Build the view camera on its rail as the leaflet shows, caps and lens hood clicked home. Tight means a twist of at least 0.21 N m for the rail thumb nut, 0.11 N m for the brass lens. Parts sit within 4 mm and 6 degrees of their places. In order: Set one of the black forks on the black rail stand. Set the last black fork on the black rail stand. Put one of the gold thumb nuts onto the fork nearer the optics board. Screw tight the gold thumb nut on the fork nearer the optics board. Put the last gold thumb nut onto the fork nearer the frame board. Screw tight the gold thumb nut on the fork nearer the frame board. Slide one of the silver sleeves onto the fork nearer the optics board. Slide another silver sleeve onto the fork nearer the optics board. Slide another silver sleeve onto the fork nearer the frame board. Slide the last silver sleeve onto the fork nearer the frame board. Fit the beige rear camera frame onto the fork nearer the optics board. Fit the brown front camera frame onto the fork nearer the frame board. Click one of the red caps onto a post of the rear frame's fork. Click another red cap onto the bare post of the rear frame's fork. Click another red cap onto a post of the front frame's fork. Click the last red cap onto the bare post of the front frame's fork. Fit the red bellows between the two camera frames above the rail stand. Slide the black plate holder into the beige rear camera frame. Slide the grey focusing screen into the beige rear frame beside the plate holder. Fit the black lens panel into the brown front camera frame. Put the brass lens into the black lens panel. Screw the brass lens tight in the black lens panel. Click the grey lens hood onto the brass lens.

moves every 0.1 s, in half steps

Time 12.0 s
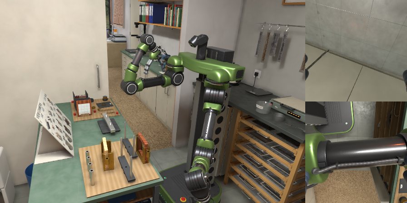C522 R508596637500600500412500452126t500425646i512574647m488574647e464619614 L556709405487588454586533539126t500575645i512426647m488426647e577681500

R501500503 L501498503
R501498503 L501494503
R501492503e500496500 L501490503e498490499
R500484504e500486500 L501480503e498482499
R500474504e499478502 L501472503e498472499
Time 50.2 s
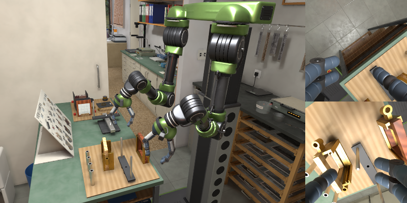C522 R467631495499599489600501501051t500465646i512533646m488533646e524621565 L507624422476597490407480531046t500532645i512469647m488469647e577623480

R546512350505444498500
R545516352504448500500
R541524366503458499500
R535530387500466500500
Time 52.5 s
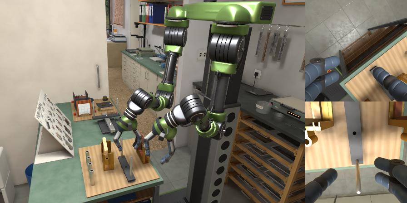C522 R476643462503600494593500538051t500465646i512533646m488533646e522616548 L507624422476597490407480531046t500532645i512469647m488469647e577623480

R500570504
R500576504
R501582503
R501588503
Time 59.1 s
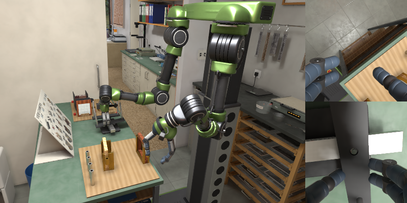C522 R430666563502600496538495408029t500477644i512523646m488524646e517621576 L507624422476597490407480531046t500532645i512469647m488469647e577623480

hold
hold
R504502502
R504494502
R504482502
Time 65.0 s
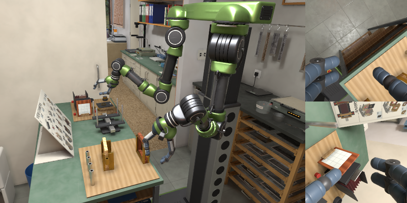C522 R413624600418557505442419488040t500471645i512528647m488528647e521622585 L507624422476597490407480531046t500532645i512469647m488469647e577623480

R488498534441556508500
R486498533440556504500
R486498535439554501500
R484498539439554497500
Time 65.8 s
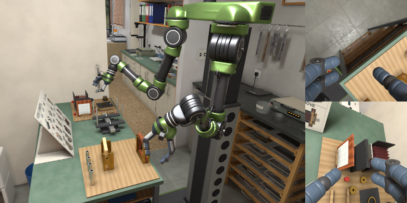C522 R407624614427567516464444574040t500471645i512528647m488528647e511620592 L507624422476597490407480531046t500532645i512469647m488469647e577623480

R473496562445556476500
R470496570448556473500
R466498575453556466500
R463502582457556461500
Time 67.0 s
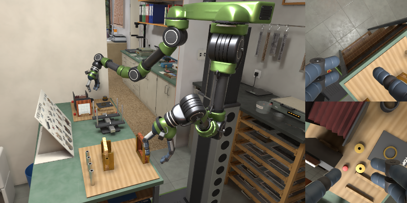C522 R390642649489599507555500584040t500471645i512528647m488528647e479596616 L507624422476597490407480531046t500532645i512469647m488469647e577623480

R494632521504568506500
R495636511505544504500
R498618506
R500590504
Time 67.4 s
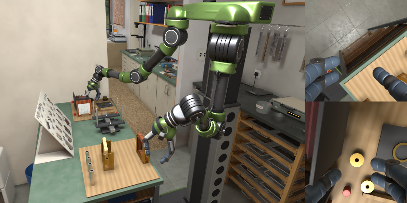C522 R389663652491599511574499567040t500471645i512528647m488528647e481599614 L507624422476597490407480531046t500532645i512469647m488469647e577623480

R502556501
R503526499501500503500
hold
hold
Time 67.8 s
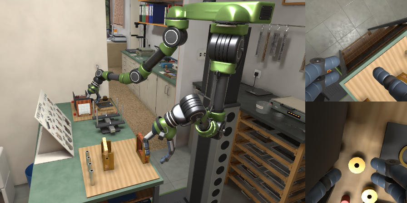C522 R388668652490599512574500567040t500471645i512528647m488528647e481599614 L507624422476597490407480531046t500532645i512469647m488469647e577623480

R503498499
hold
R503500499
R503508499
R503520499
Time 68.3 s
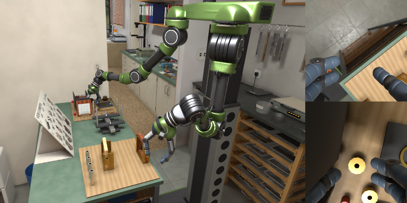C522 R388670652490599512574500567040t500471645i512528647m488528647e481599614 L507624422476597490407480531046t500532645i512469647m488469647e577623480

R502530501
R502536501
R502532501
R502526501t500504500i500496500m500496500
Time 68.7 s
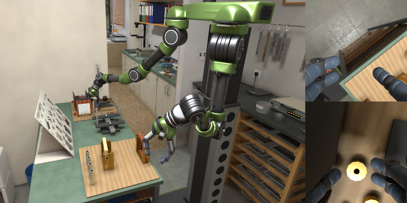C522 R388676652490599512574500567040t500471645i512528647m488528647e479597616 L507624422476597490407480531046t500532645i512469647m488469647e577623480

R502514501t500511500i500488500m500488500
Rt500511500m500488500
R503500499t500511500i500488500m500489500
Rt500502499i500499499m500498499
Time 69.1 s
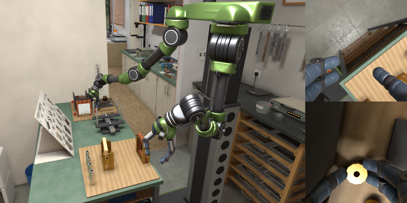C522 R388677652490599512574500567021t500480646i512517647m488520648e478596616 L507624422476597490407480531046t500532645i512469647m488469647e577623480

Rt500505497i500499498m500495497
Rt500508496i500497497m500493496
hold
R503494499t500508498i500495499m500491498
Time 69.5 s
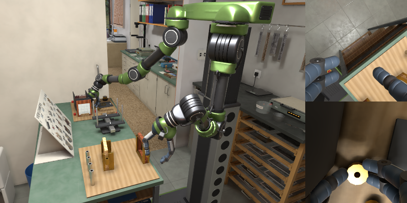C522 R388677652490599512574500567020t500481644i512517645m488520646e478596616 L506624422476597490407480531046t500532645i512469647m488469647e577623480

R503484499
R503466499
R503434499500496500500m500490497
R503402497500490500500
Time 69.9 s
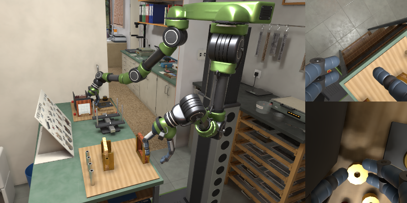C522 R388671652489599512573500568020t500481645i512517646m488520647e480598615 L507624422476597490407480531046t500532645i512469647m488469647e577623480

R508374490500482500500
R517362479500474500500
R535374451500468500500
R553402422500464500500
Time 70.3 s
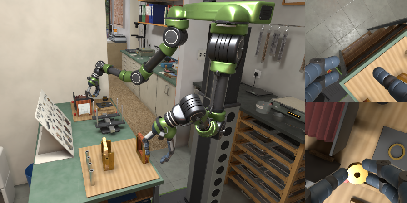C522 R390651649488599511564500577020t500481645i512516646m488520647e483601613 L507624422476597490407480531046t500532645i512469647m488469647e577623480

R569444394498462499500
R578484381499460497500
R575532388499462497500
R562570404499466497500
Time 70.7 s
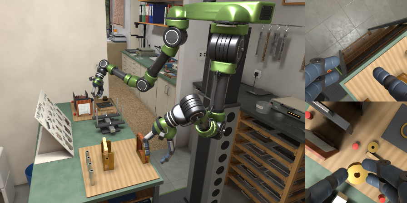C522 R403648629486599507543499590020t500481645i512516646m488520647e493610604 L507624422476597490407480531046t500532645i512469647m488469647e577623480

R543598437498472499500
R526608463498476499500
R512592486500484500500
R507564494500490500500
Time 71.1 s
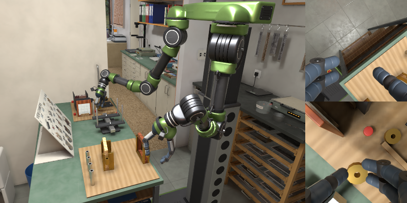C522 R407665623485599505531500595020t500481645i512516646m488520647e499614600 L507624422476597490407480531046t500532645i512469647m488469647e577623480

R503534497i500497500
hold
hold
hold
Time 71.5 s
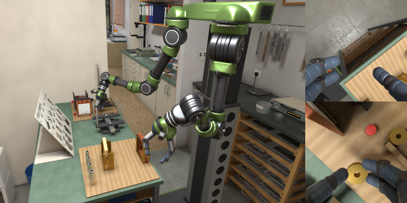C522 R407668622485599505530500595020t500481645i512517646m488520647e499614600 L507624422476597490407480531046t500532645i512469647m488469647e577623480

hold
R502496501
R502488501e497490501 L503490499e498490499
R502472501e497474501 L503474499e498474499
R503454499e497458501 L503456499e499458497
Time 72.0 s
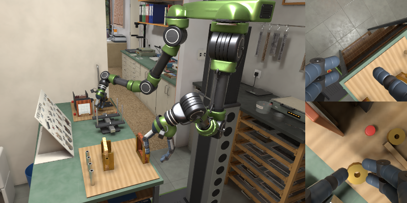C522 R407665623485599505530500595020t500481645i512517646m488520647e499613600 L507621422476597490407480531046t500532645i512469647m488469647e577622480

R503440499e497448501 L503440499e496450494
R503434499e497446501 L504434500e494446493
R503438499e497446501 L503438499e496446494
R503442499e497446501 L503444499e499446497
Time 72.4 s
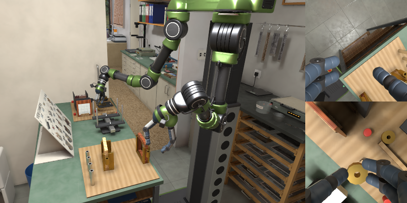C522 R407656623485599505530500595020t500481645i512517646m488520647e499604600 L507612422476597490407480531046t500532645i512469647m488469647e576613479

R503448499e497446501 L502450501e502446501
R503458499e500448500 L502462501e506448507
L503478499
hold
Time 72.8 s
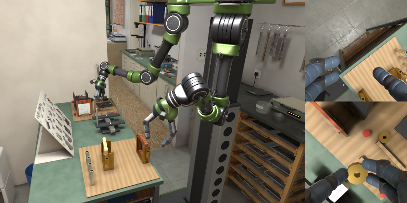C522 R407649622485599505530500595020t500481645i512517646m488520647e499596600 L506605422476597490407480531046t500532645i512469647m488469647e577605480

hold
R502496501
hold
hold
R503496497
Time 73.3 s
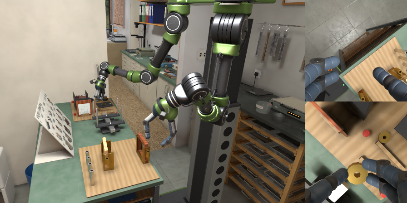C522 R407649623485599505530500595020t500481645i512517646m488520647e499595600 L506605422476597490407480531046t500532645i512469647m488469647e577605480

R508496490500496500500
R518498477500492500500
R532498453500480500500
R548500429500468500500
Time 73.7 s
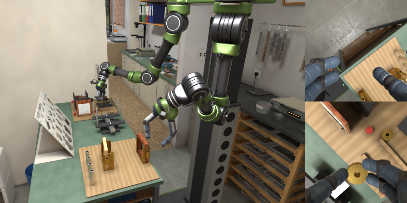C522 R409649619485599504525500597020t500481645i512517646m488520647e501596598 L506605422476597490407480531046t500532645i512469647m488469647e577605480

R562500404500450500500
R572504391500440500500
R570514392498440499500
R562524404498448499500
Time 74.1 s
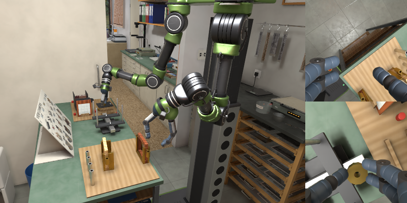C522 R419649605484599501499499600020t500481645i512517646m488520647e510600592 L507605422476597490407480531046t500532645i512469647m488469647e577605480

R544530434498464499500
R528532462498478499500
hold
R506510496
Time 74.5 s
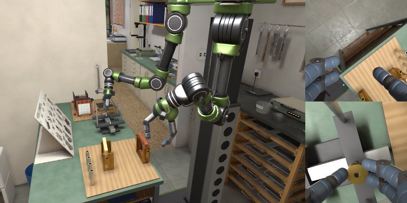C522 R426655594484599497478500598020t500481645i512517646m488520647e514602589 L507605422476597490407480531046t500532645i512469647m488469647e577605479

R503502499500498500500
L504498502
hold
hold
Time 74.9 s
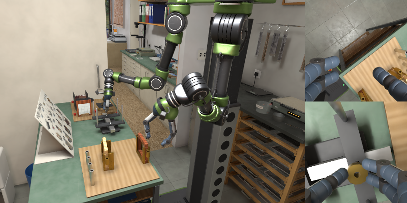C522 R426655593485599497477500597020t500481645i512517646m488520647e514602589 L507605422476597490407480531046t500532645i512469647m488469647e577605480

R500508500501500498500
R500516500502500496500
R498524499
R498526499502500496500
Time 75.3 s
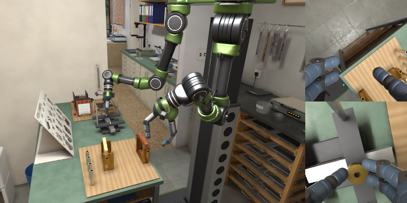C522 R425659593487599497477500597020t500481645i512517646m488520647e513601589 L507605422476597490407480531046t500532645i512469647m488469647e577605480

R500524500
R502520501
R502516501
R502514501
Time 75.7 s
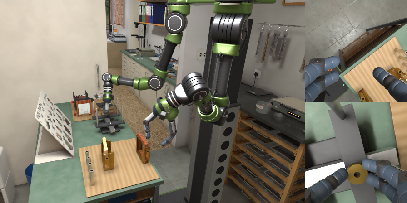C522 R425662593488599498477500597020t500481645i512517646m488520647e512601589 L507605422476597490407480531046t500532645i512469647m488469647e577605480

hold
hold
hold
R502502501500510500500t500509497i500496498m500489496
R502502501500520500500t500511496i500495498m500488496
